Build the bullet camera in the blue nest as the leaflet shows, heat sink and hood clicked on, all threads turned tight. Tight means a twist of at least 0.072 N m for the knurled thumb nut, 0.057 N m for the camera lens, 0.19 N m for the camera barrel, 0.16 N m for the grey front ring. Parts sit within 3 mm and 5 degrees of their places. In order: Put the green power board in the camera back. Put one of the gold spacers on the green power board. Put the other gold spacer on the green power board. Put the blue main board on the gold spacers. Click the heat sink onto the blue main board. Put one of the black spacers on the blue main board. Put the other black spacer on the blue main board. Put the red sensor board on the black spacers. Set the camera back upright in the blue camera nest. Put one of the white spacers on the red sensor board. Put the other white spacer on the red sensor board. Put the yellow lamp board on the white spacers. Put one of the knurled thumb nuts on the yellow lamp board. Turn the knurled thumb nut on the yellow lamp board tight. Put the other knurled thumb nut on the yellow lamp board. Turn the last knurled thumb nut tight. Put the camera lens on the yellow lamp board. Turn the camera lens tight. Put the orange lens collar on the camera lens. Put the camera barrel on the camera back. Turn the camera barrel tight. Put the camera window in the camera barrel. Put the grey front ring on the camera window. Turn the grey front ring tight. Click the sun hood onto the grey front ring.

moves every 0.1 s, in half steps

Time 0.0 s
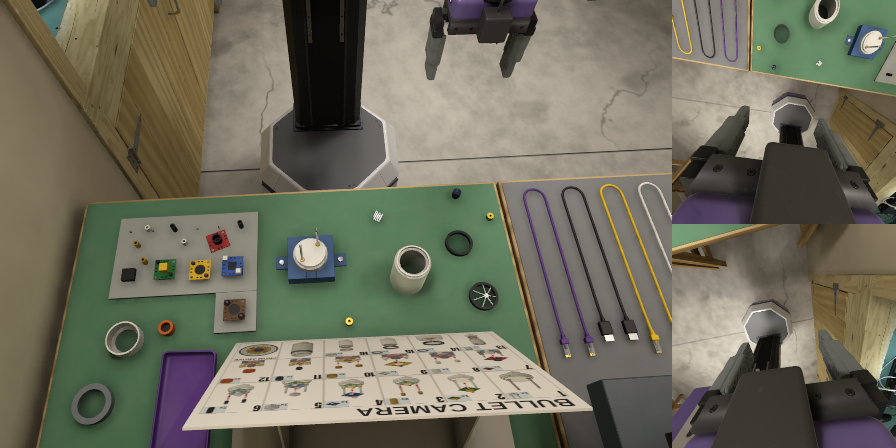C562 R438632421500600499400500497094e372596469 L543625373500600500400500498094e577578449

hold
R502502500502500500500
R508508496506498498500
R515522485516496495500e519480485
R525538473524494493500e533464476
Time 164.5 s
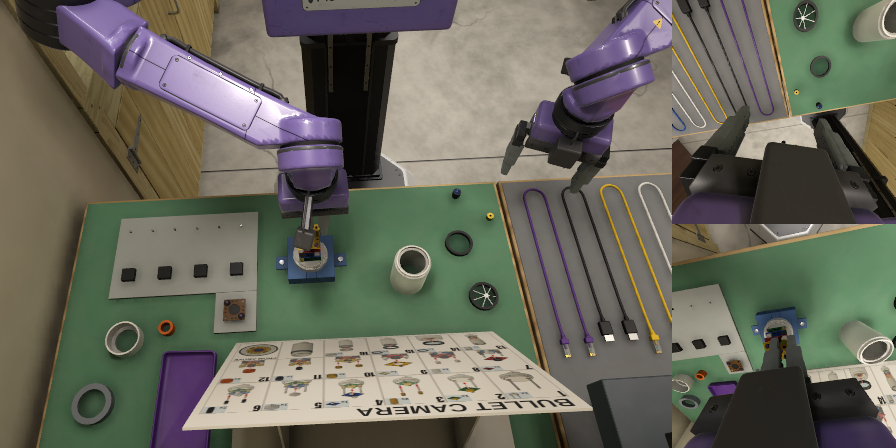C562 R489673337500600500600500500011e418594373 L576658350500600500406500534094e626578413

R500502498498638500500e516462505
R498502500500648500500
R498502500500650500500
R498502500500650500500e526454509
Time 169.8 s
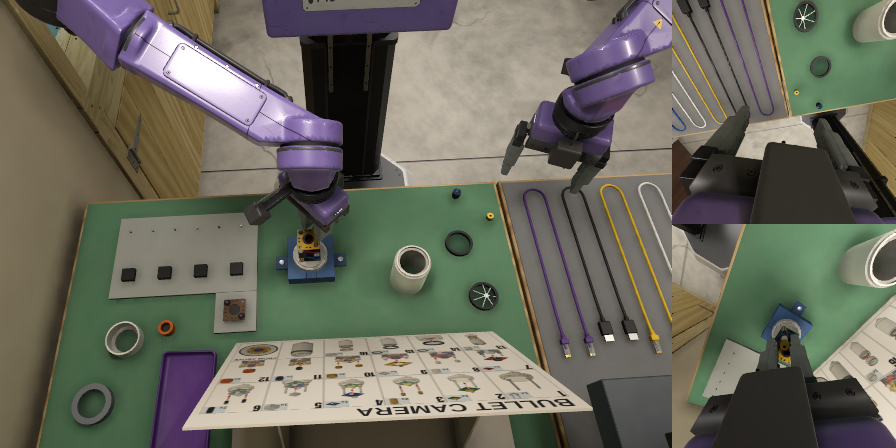C562 R489673337500600500578500437020e420588374 L576658350500600500406500534094e626578413

R500500500500350498500
R498500500500350498500e480546495
R500500500500400500489
R500500500500490500500
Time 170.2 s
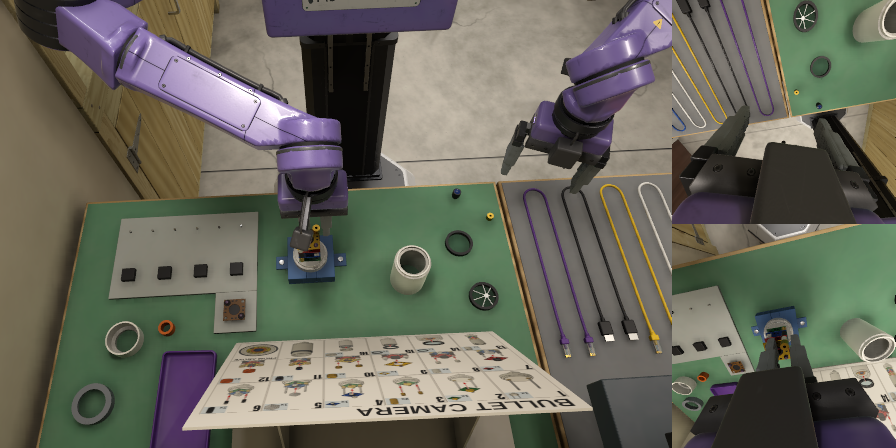C562 R489673337500600500599500511012e417595373 L576658350500600500406500534094e626578413

R500500500500574500500e508480502
R500500500500626500500
R500500500500644502500e518460505
R500500500500648502497
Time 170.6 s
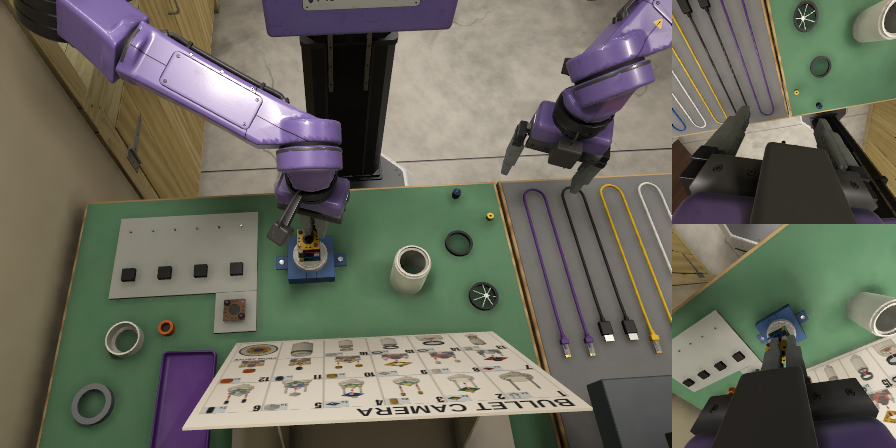C562 R489673337500600500592500461011e419591374 L576658350500600500406500534094e626577413

R498500500500650502507
R498500500500650502500e526452509
R498500500500650502500
R498500500500650500500
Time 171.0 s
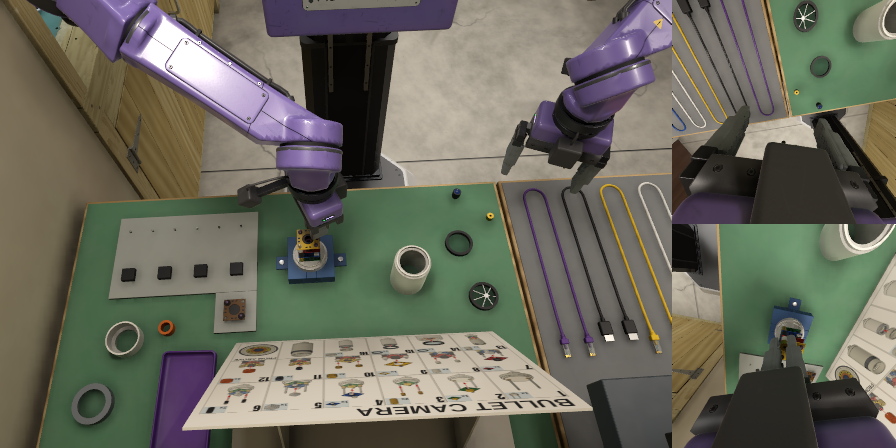C562 R489673337500600500533500406011e423583375 L576658350500600500406500534094e626577413

R498500500500650500500e537452514
R498500500500650500500
R500500500500650502500e545454516
R500500500500650502500
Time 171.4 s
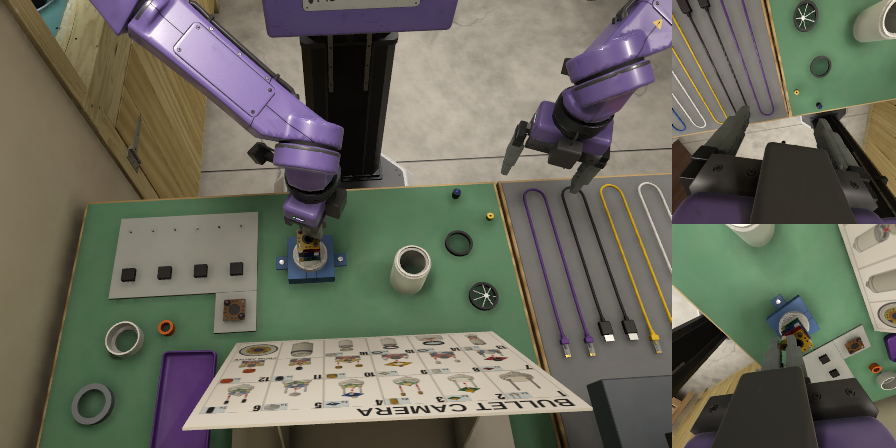C562 R489673337500600500452500412011e429575377 L576658350500600500406500534094e626578413

R500500500500650502500
R498500498500650500500e555454521
R498500500500650500500
R498500500500648500500
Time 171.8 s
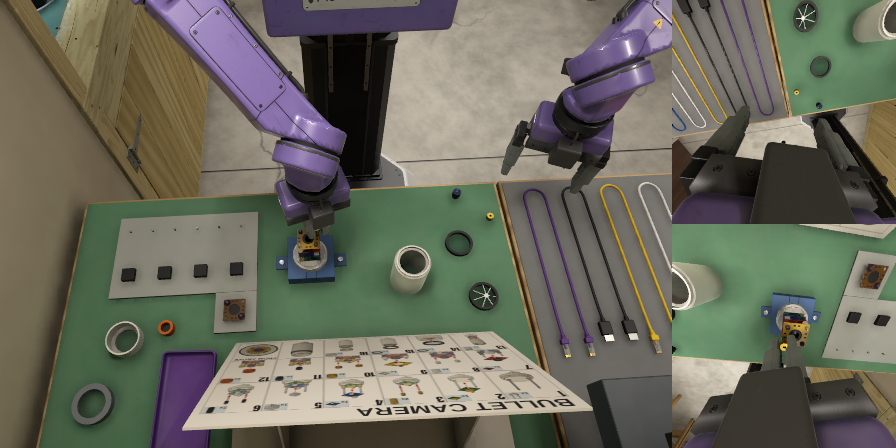C562 R489673337500600500403500477011e438568381 L576658350500600500406500534094e626578413

R500500500500648502500e565464525
R500500498500648502500
R500500498500650502500
R500500498500650500500
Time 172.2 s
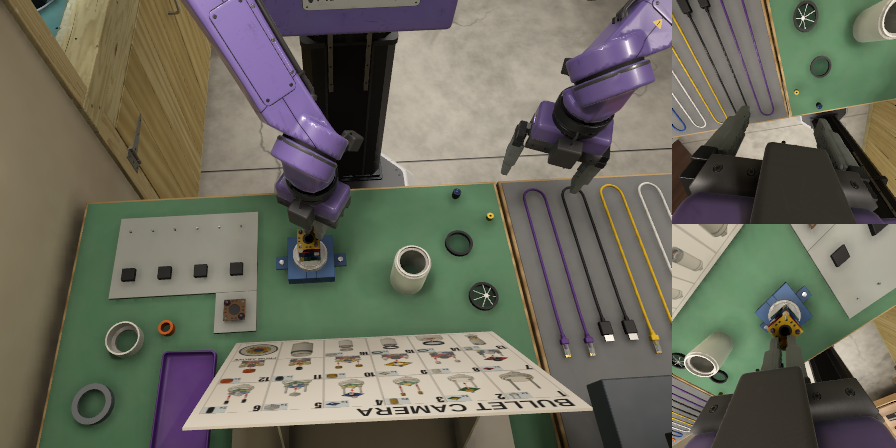C562 R489673337500600501417500556011e449562385 L576658350500600500406500534094e626577413

R500500500498650500500e568482529
R498500500498650500500
R498500500500648502500
R498500500500648500500
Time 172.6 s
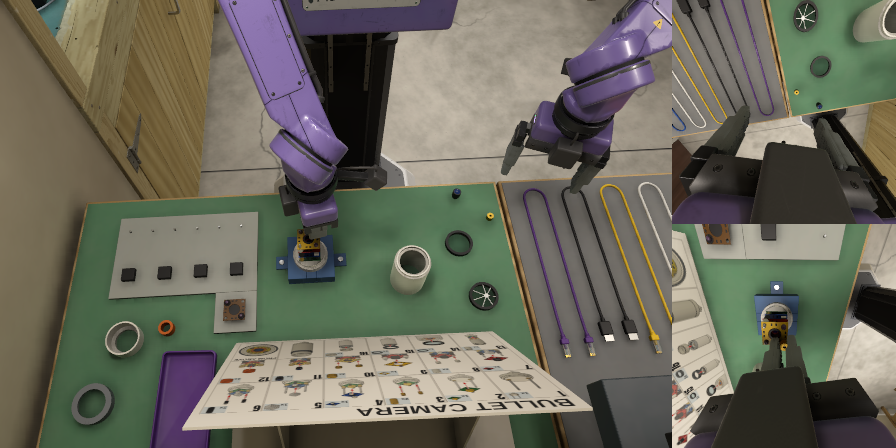C562 R489673337500600500486500599011e460559389 L576658350500600500406500534094e626578413

R500500498500624500500
R500500498498580500500
hold
hold
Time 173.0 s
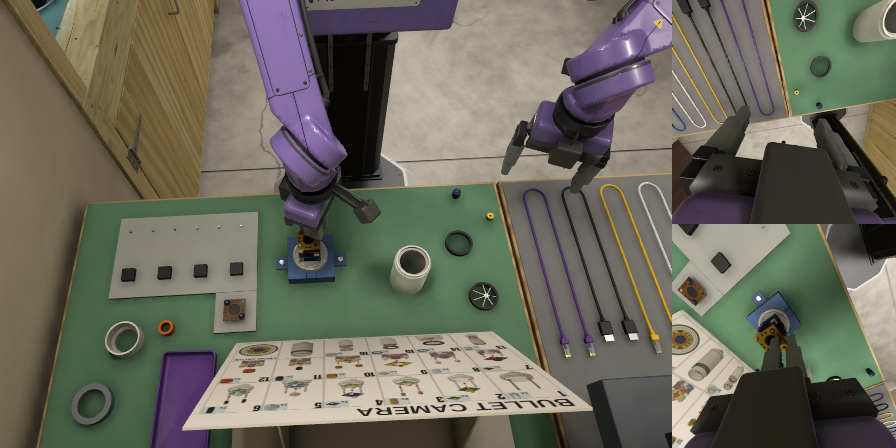C562 R489673337500600500538500592011e468559393 L576658350500600500406500534094e626578413

hold
hold
R500498500500454500510
R500498500500408500500e455500480
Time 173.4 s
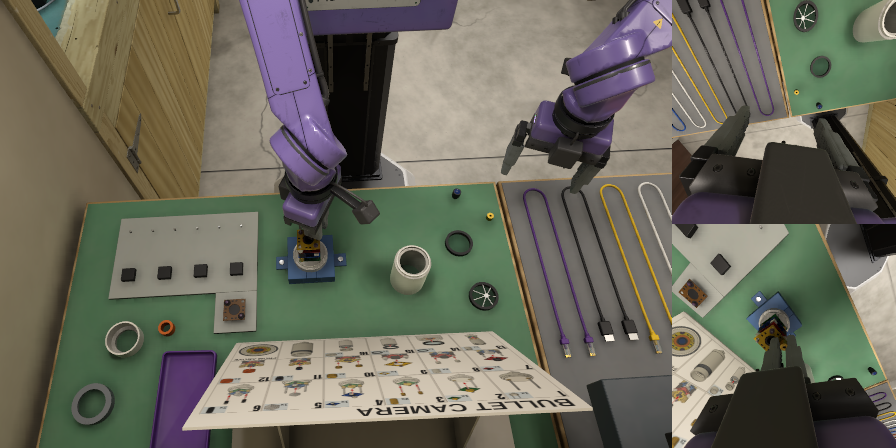C562 R489673337500600500537500593016e468559392 L576658350500600500406500534094e626578413

R500498500500370500500
R498500500500356500500
R498500500500352500500e428512472
R500500500500350500500
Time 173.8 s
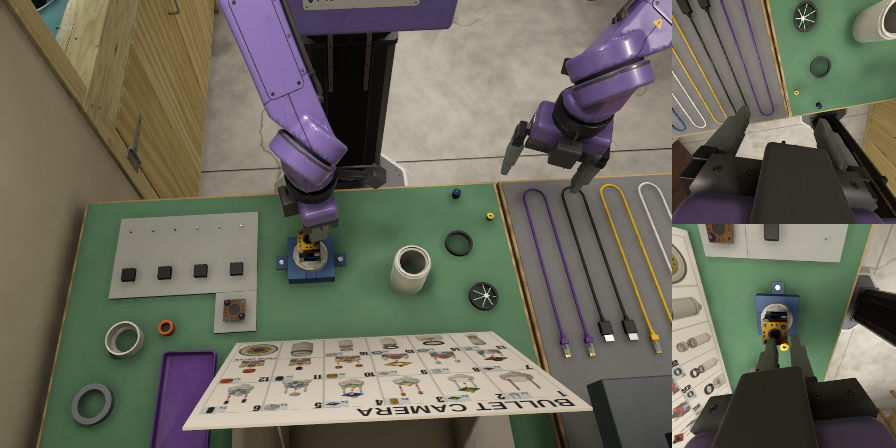C562 R489673337500600500463500593021e458560388 L576658350500600500406500534094e626577413

R500500500500350500500
R500500500500350500500e428526472
R500500500500352500500
R500500500500352500500
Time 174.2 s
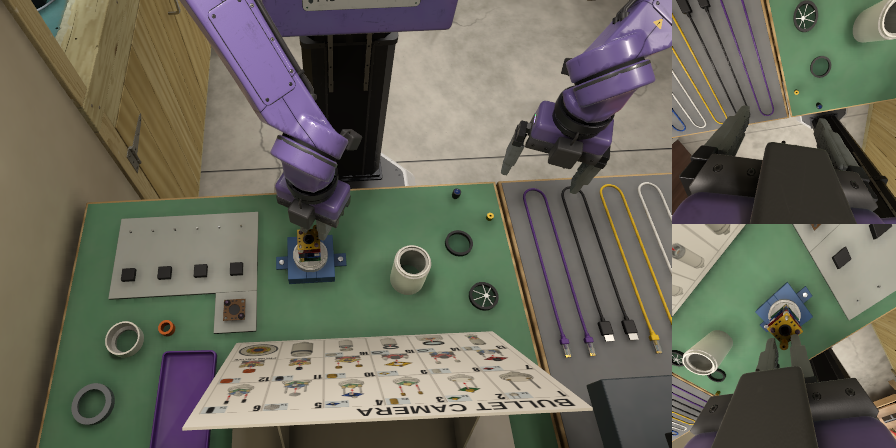C562 R489673337500600500406500535021e446563384 L576658350500600500406500534094e626578413

R500500500500352500500e433538473
R500500500500350500500
R500500500500350498500
R500500500500352498500e441548479
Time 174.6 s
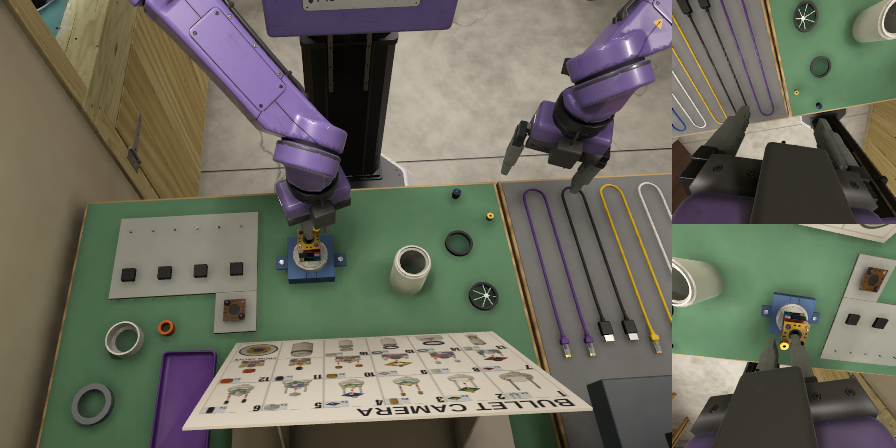C562 R489673337500600500411500454021e436570380 L576658350500600500406500534094e626578413

R500500500500352500500
R500500500500352500500e449552481
R500500500500350500500
R500500500500350500500
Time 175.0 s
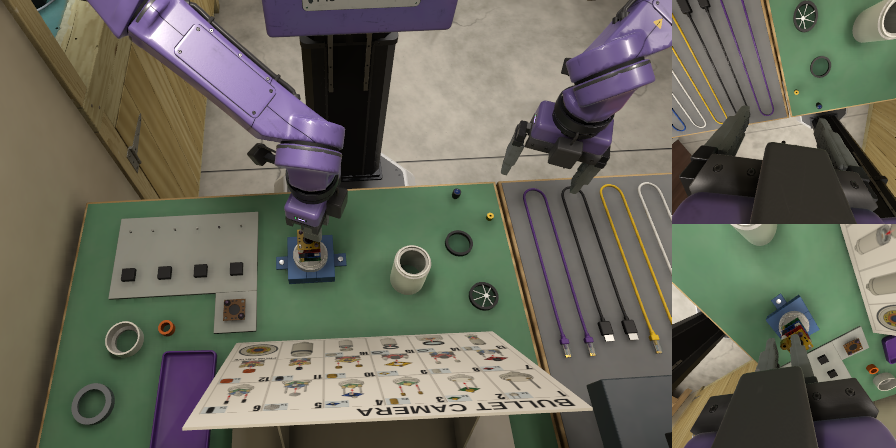C562 R489673337500600500464500407021e427578376 L576658350500600500406500534094e626578413

R500500500500350498500e461552488
R498500500500352498500
R498500500500352498500e465554490
R498500500498350500500
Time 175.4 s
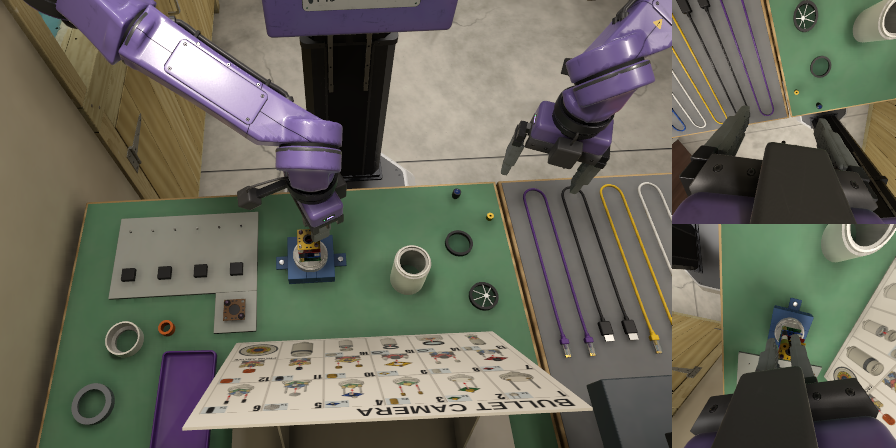C562 R489673337500600501545500411021e421586375 L576658350500600500406500534094e626578413

R500500500498350500500
R500500500498350500500e480546493
R500500500500350500500
R500500500500366500488
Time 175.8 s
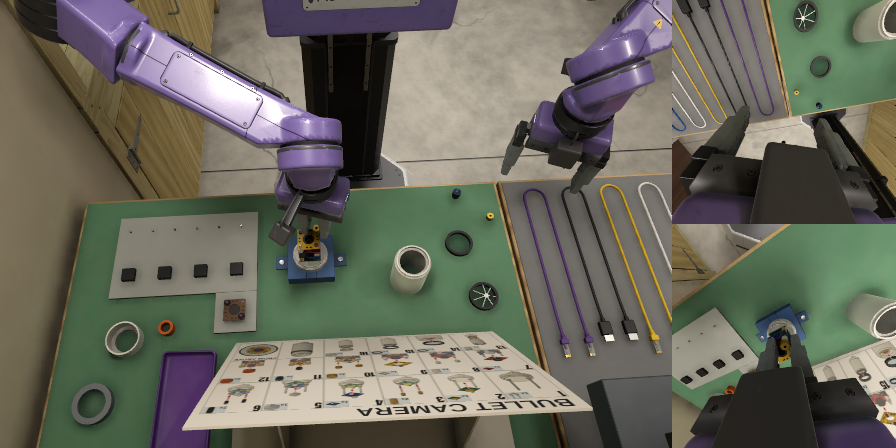C562 R489673337500600500599500484021e418593373 L576658350500600500406500534094e626578413

R500500500500444500500e492520498
R500502500500534500500
R500502500500604500500
R500502500500636500500e514462505
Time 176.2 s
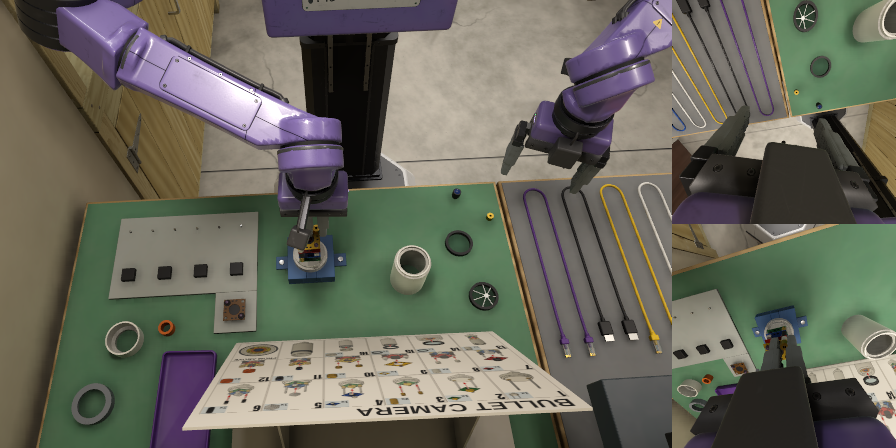C562 R489673337500600500600500491011e418594373 L576658350500600500406500534094e626578413

R500502500500646500500
R498502500500650500500
R498502500500650500500e526454507
R498502500500650500500
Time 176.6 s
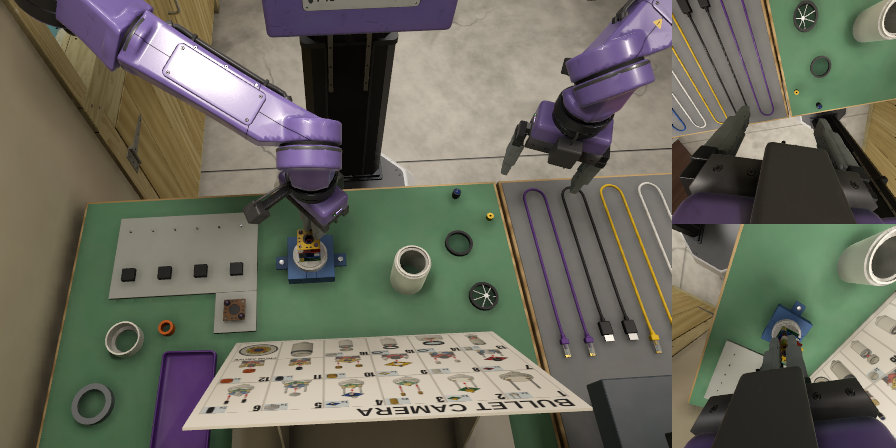C562 R489673337500600500569500428011e421586374 L576658350500600500406500534094e626578413

R498502500500650500500e530456508
R498502500502650500500
R498502500502650502500
R498500500502650502500e545452514
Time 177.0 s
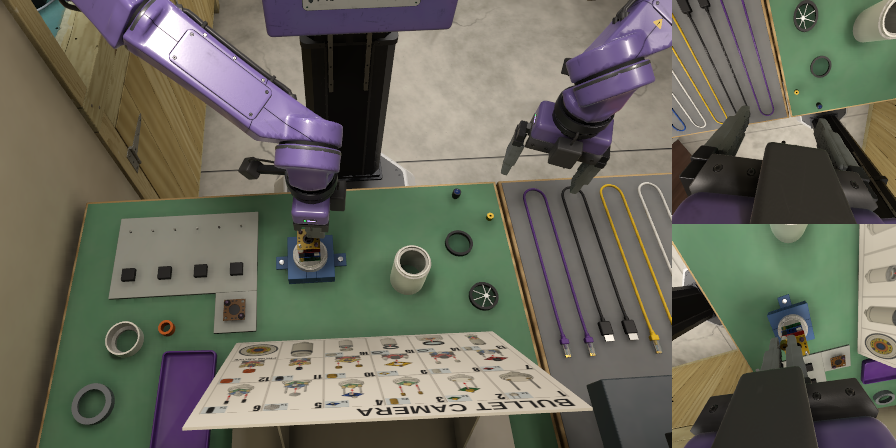C562 R489673337501600500482500402011e426579376 L576658350500600500406500534094e626578413

R498500500500650502500
R498500500500650500500
R498500500500650500500e553454519
R498500500500650500500
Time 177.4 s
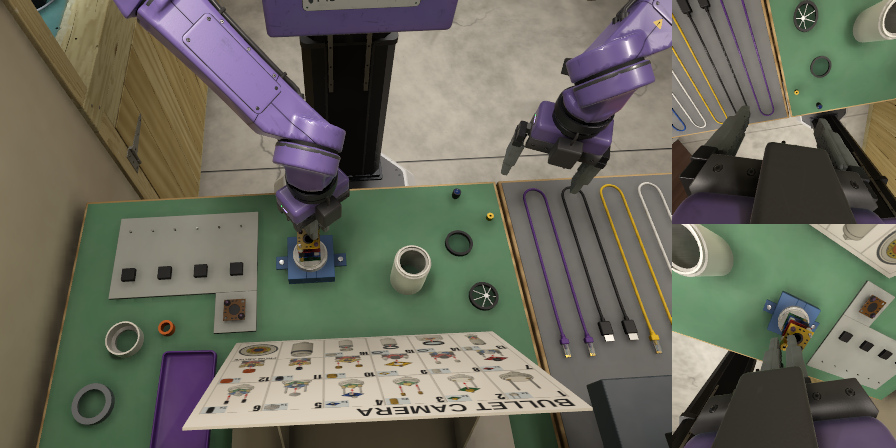C562 R489673337500600500415500447011e434571379 L576658350500600500406500534094e626578413

R500500500500650502500
R500500498500650502500e565462525
R500500498500650502500
R500500498500650500500
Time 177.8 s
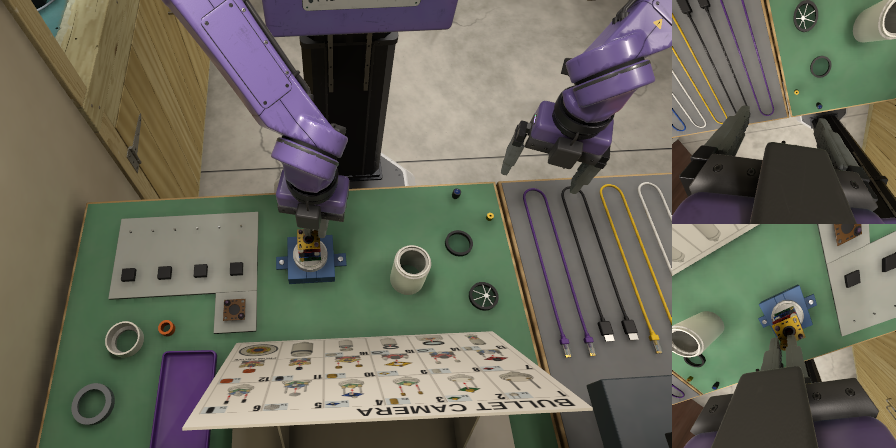C562 R489673337500600501404500528011e445564383 L576658350500600500406500534094e626578413

R500500500498648500500e567474527
R500500500498648500500
R498500500500648500500
R498500500500650500500
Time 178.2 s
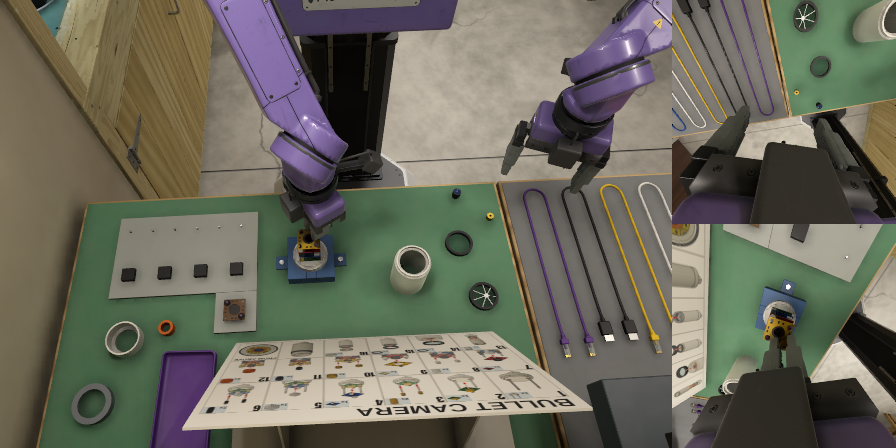C562 R489673337500600500456500590011e456560387 L576658350500600500406500534094e626577413

R498500498500650500500
R500500498500642502500e563496527
R500500498500602502500
R500500500500558500500
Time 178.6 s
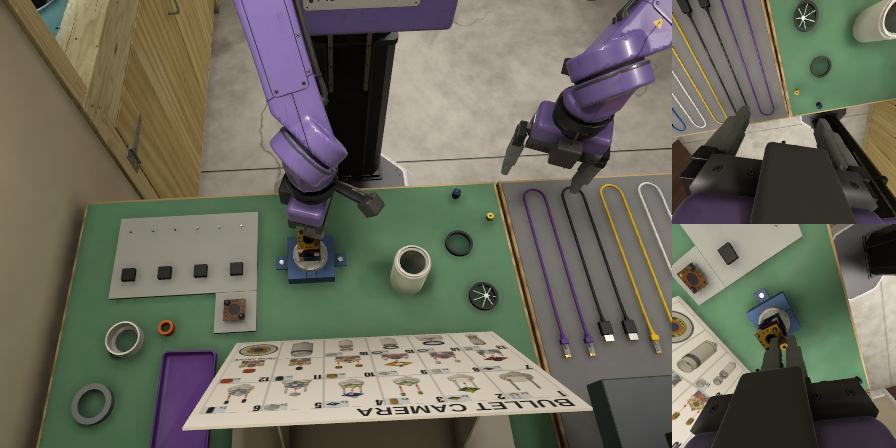C562 R489673337500600500526500597011e466559392 L576658350500600500406500534094e626578413

hold
hold
hold
hold
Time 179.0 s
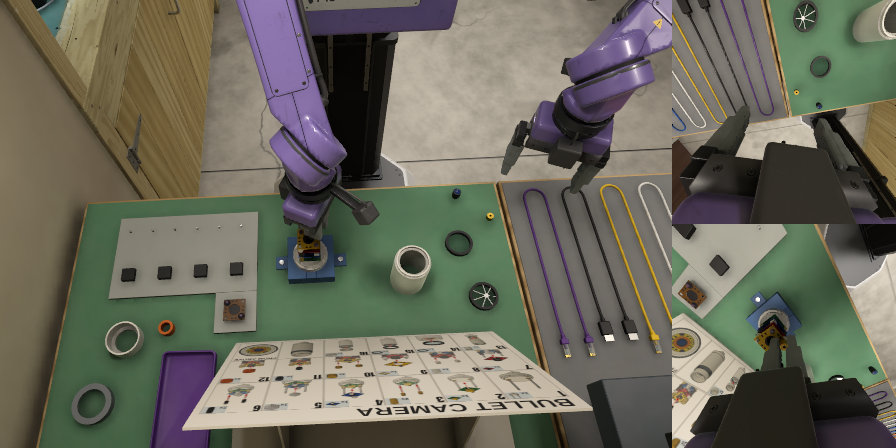C562 R489673337500600500541500591011e467559392 L576658350500600500406500534094e626578413

R500498500500452502509
R500498500500406500500
R500498500500368500500
R498500500500356500500e432508471
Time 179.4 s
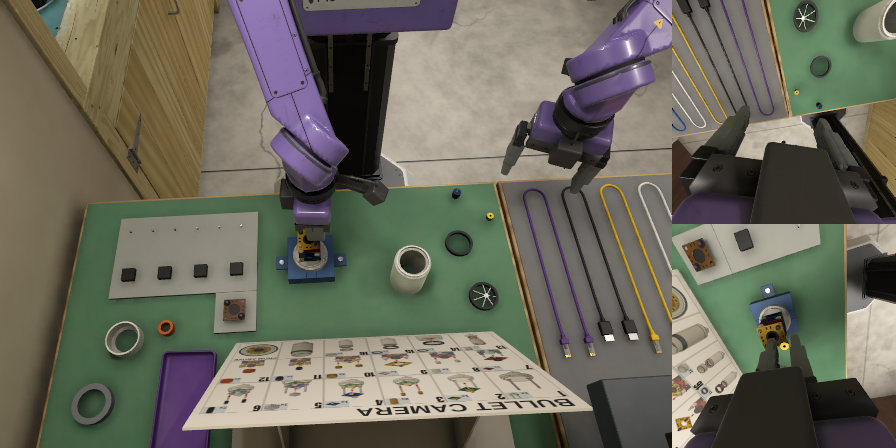C562 R489673337500600500493500600020e462559390 L576658350500600500406500534094e626578413

R498500500500352500500
R498500500500352500500
R500500500500350500500
R500500500500350500500e428526472
